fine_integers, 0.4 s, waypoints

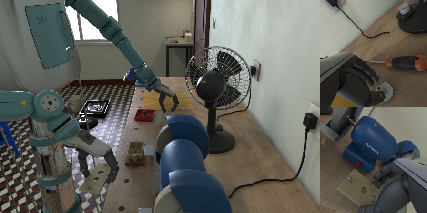R 355 -297 136, 0 0 -100, 100 -5 0, 49, tips 15 13 125, 21 76 125, 4 77 125. L 450 334 44, 0 0 -100, -92 -38 0, 23, tips 16 -30 124, 21 -66 125, 4 -68 125. Base. Camera 616 -815 577, -16 90 -41, 99 17 -2
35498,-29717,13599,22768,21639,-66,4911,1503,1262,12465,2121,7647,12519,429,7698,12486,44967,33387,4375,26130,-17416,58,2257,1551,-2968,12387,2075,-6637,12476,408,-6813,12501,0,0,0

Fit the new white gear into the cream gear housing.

35499,-29731,13735,22768,21639,-62,3451,1634,3181,12149,2042,6465,12343,448,7047,12345,44967,33387,3375,26138,-17422,73,1813,1537,-3447,12307,2073,-6326,12509,426,-6583,12503,-8,48,2
